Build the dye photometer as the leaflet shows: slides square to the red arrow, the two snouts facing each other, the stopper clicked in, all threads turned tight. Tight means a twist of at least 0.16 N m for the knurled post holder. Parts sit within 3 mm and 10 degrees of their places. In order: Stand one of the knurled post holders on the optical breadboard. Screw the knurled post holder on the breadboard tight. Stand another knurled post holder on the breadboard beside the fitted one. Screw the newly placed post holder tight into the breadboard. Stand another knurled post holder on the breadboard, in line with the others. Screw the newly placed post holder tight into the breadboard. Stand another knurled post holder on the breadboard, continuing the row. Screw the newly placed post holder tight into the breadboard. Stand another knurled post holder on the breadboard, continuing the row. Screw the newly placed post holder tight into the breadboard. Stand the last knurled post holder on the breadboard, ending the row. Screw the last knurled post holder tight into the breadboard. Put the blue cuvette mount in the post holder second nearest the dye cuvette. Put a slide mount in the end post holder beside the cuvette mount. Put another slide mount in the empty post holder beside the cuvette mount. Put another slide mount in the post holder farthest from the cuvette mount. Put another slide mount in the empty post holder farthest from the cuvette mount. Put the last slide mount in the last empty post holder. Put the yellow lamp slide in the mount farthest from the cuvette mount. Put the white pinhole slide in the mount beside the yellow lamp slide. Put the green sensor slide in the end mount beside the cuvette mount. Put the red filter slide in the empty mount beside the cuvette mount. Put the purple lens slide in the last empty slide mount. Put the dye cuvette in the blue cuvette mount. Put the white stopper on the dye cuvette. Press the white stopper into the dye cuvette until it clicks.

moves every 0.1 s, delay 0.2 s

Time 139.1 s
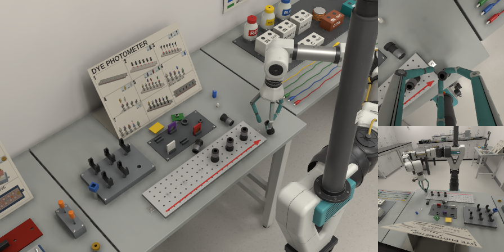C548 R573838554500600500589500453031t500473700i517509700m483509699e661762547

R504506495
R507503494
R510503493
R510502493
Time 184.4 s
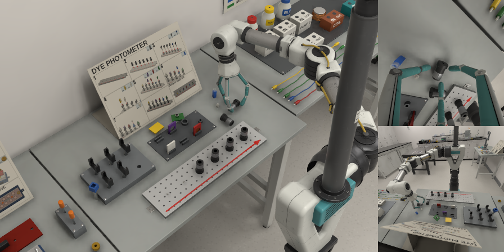C548 R544844586517596479568473432055t500461700i527515699m473515700e609766556

R497487494499443515500t500506500
R498490493500440515500t500505500e519494502
R497492493501439514500t500504500
R498493492502439513500
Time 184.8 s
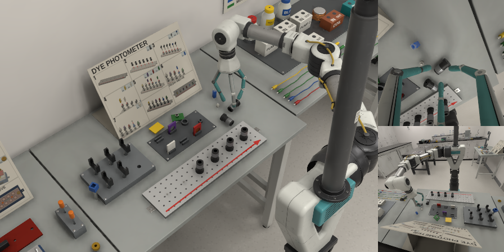C548 R542839586513598485596484476051t500465700i527515699m473515700e615763556

R498493492503439512500
R498493492504438510500
R498493493505438509500
R498495494504448507500
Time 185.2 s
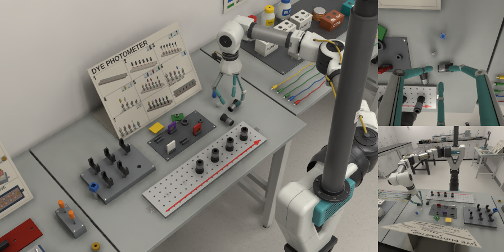C548 R541837584506600494591497541049t500468700i527515699m473515700e622762557

R499496496503466504500
hold
hold
hold
